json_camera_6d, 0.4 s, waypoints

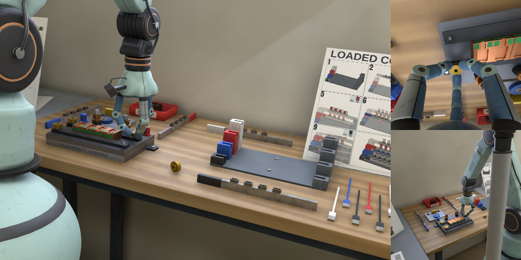R -142 2 1029, -7 95 32, -47 -31 82, 18, tips 0 -16 146, 15 7 146, -15 12 146. Base. Camera 381, 7 -95 -31
{"arm": {"position": [-0.142, 0.002, 1.029], "rotation": [-0.878, 0.093, -0.470, -0.475, -0.310, 0.824], "gripper": 0.018, "thumb": [0.000, -0.016, 0.146], "index": [0.015, 0.007, 0.146], "middle": [-0.015, 0.012, 0.146]}, "base": [0.000, 0.000, 0.000]}

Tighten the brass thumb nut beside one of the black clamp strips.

{"arm": {"position": [-0.141, 0.001, 1.029], "rotation": [-0.916, -0.186, 0.355, 0.395, -0.264, 0.880], "gripper": 0.004, "thumb": [0.000, -0.001, 0.139], "index": [-0.006, -0.001, 0.134], "middle": [0.004, -0.005, 0.133]}, "base": [0.000, 0.000, 0.000]}
